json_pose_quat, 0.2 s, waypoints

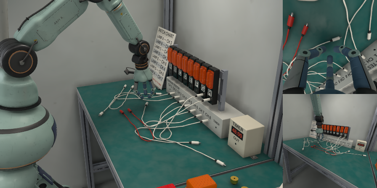R 522 163 74, 14 8 -99, 98 16 15, 23, tips 0 -20 147, 17 10 147, -17 10 147. Base. Camera 23 -1136 681, 32 86 -40, 94 -35 -2
{"arm": {"position": [0.522, 0.163, 0.074], "rotation": [0.028, 0.645, 0.760, 0.075], "gripper": 0.023, "thumb": [0.000, -0.020, 0.147], "index": [0.017, 0.010, 0.147], "middle": [-0.017, 0.010, 0.147]}, "base": [0.000, 0.000, 0.000]}

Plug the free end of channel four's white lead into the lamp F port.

{"arm": {"position": [0.523, 0.167, 0.072], "rotation": [0.005, 0.793, 0.604, 0.081], "gripper": 0.024}}
